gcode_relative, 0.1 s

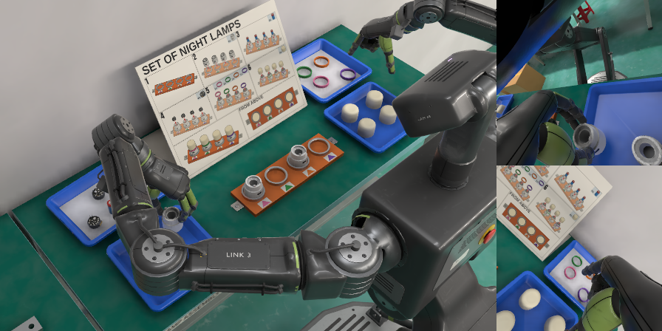R 432 -308 171, -1 0 -100, 98 18 -1, 72, tips 15 -12 123, 15 106 124, 6 43 74, -10 40 66, -21 39 60. L 424 324 95, 0 0 -100, 81 59 0, 32, tips 15 -21 124, 24 -68 125, 7 -67 125, -10 -40 65, -21 -39 59. Base. Camera -256 712 1106, 50 -44 -75, -66 -75 0

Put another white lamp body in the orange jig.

T1 G91 G1 X-0.1 Y-0.4 Z-0.1 A0.0 B0.0 C0.0 S71.6
T2 G91 G1 X-0.7 Y-19.9 Z4.7 A0.1 B-0.2 C5.6 S16.0
T2 M100 (little) 0.9 0.0 -0.4
